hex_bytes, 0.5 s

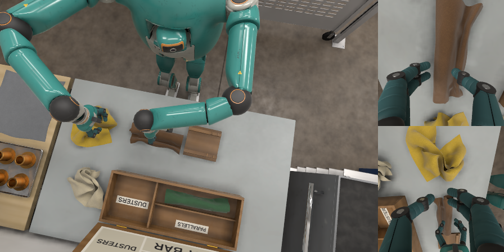R -338 798 143, 0 100 0, 22 0 98, 24, tips 0 -21 145, 12 20 147, -12 20 147. L -141 906 131, 0 100 0, -23 0 -97, 41, tips 0 29 145, 12 -28 147, -12 -28 147. Base. Camera 1804, 0 99 17, 100 0 0

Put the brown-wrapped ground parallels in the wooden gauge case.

804803803800800800CE880080080080080080080080080080480F830800800800AD9800800800800800800800800800800800800
